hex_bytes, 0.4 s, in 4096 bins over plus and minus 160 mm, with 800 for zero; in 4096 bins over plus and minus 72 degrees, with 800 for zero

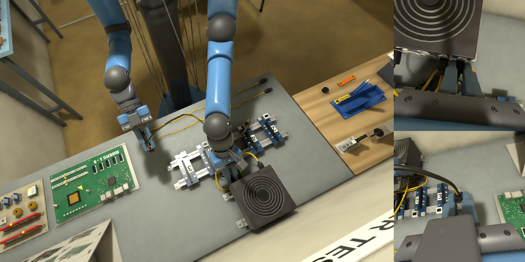R -195 595 218, 34 59 -73, -91 0 -42, 15. L 74 696 128, 23 84 -49, -91 0 -41, 15. Base. Camera 777, -6 91 40, 100 7 0

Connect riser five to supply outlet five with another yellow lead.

800800800800800800FFF7FC7FD7FE800800800AF77FC8007FF
